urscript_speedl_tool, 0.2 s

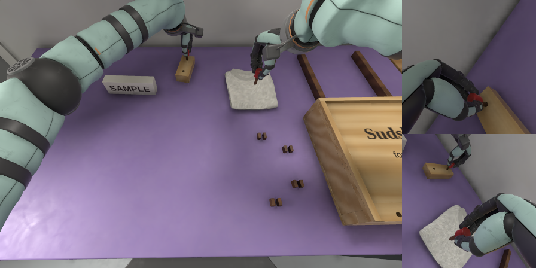R 131 283 334, 0 100 0, -26 0 97, 9, tips 13 28 104, 18 50 105, 4 48 105. L -46 374 539, 0 100 0, -20 0 -98, 8, tips 13 -29 104, 18 -50 105, 3 -49 105. Base. Head 0 45. Camera 435, 0 86 52, 100 0 0

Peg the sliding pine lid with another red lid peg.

speedl(in_tool([0.000, 0.000, 0.000, 0.00, 0.00, 0.00]), a=5) # right
rq_move(255) # right
set_thumb([0.000, 0.000, 0.000]) # right
set_index([0.000, 0.000, 0.000]) # right
set_middle([0.000, 0.000, 0.000]) # right
speedl(in_tool([0.000, 0.001, -0.021, 0.00, 0.00, 0.00]), a=5) # left
rq_move(255) # left
set_thumb([0.000, -0.005, -0.005]) # left
set_index([0.000, 0.005, -0.005]) # left
set_middle([-0.002, 0.007, -0.005]) # left
set_base([0.000, 0.000, 0.00])
set_head([0.00, 0.00])
